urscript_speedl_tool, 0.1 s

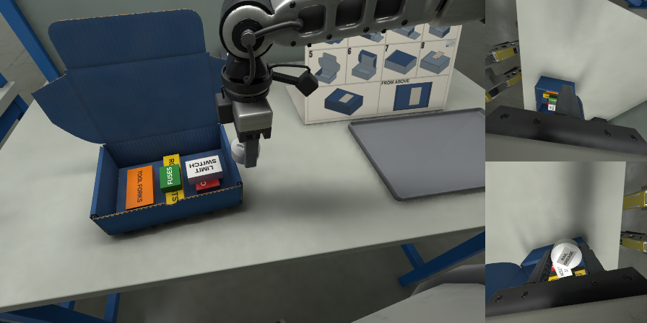R 7 317 298, 1 100 0, 21 0 -98, 52. L -431 233 242, 33 94 9, -26 0 97, 0. Base. Head -18 50. Camera 436, 0 77 64, 100 0 0

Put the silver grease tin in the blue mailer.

speedl(in_tool([-0.278, -0.043, 0.001, 0.00, 0.01, -0.10]), a=5) # right
rq_move(157) # right
speedl(in_tool([0.000, 0.000, 0.000, 0.00, 0.00, 0.00]), a=5) # left
rq_move(254) # left
set_base([0.000, 0.000, 0.00])
set_head([0.00, 0.00])
